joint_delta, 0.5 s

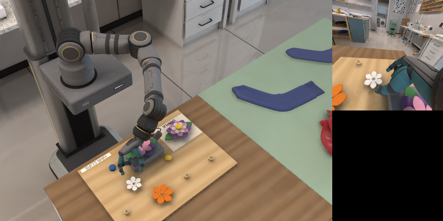R joints -60 91 -84 94 -131 -53 -69, 552 -83 56, 51 -26 -82, -45 -89 0, 32, tips 12 9 105, 13 70 105, 5 36 63. Torso joints 540. Base. Camera 1142 -400 1083, -53 42 -74, 63 78 -1

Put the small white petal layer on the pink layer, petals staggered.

R566525509416502498525501t500500500i500500500m500500500 B500500500
